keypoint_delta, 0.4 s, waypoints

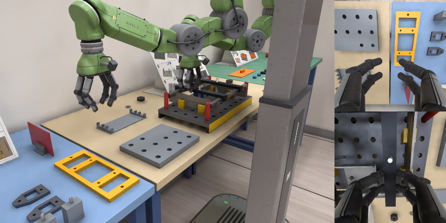R 93 345 1112, 1 100 -3, -62 -1 -78, 20, tips 18 -18 146, 18 18 146, -18 17 146, -18 -18 146. L -206 274 743, 0 100 0, -64 0 -77, 36, tips 18 26 146, 18 -26 146, -18 -26 146, -18 26 146. Base. Camera 1322, 0 38 93, 100 1 0

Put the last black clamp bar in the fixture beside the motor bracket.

R500500500505501508494501493t500494500i500506501m500506501r500494500 L500500500497500496502500503t500499500i500500500m500500500r500500500
